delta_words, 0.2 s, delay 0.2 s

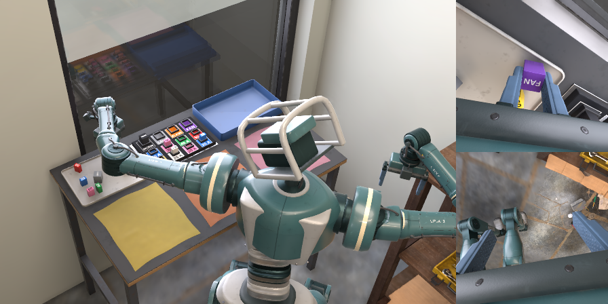R 606 1340 1223, 0 100 0, 95 0 -31, 110. L -385 1457 1483, 1 100 0, 58 -1 82, 27. Base. Camera 1493, 2 70 71, 100 -3 0

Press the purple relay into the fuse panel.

R right 0 L right 8 up 46 away 5 tipaway 0 close 26 B500500500
